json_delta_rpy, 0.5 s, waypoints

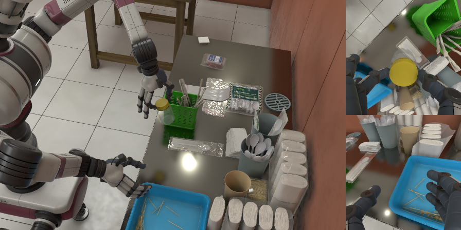R 600 -147 143, 83 30 -47, 34 -94 0, 81, tips 0 -50 145, 23 49 147, 0 49 146, -23 48 146. L 599 137 240, 27 2 -96, 68 70 20, 46, tips 0 33 145, 23 -81 144, 0 -30 146, -23 -81 144. Camera 802 -919 1272, -10 69 -72, 98 19 5

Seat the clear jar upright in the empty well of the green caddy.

{"right": {"position": {"x": -0.1, "y": -0.2, "z": -0.6}, "rotation": {"roll": -0.1, "pitch": 0.0, "yaw": -0.1}, "grip": 0.65, "thumb": {"thumb_x": 0.0, "thumb_y": -0.5, "thumb_z": 0.0}, "index": {"index_x": 0.0, "index_y": 0.5, "index_z": -0.2}, "middle": {"middle_x": 0.0, "middle_y": 0.3, "middle_z": 0.0}, "ring": {"ring_x": 0.0, "ring_y": 0.3, "ring_z": 0.0}}, "left": {"position": {"x": -10.6, "y": 106.1, "z": 11.9}, "rotation": {"roll": 2.9, "pitch": 16.5, "yaw": 0.3}, "grip": 0.24, "thumb": {"thumb_x": 0.0, "thumb_y": -6.2, "thumb_z": -1.0}, "index": {"index_x": 0.0, "index_y": 0.0, "index_z": 0.1}, "middle": {"middle_x": 0.0, "middle_y": 9.9, "middle_z": -2.0}, "ring": {"ring_x": 0.0, "ring_y": -0.8, "ring_z": -0.3}}}
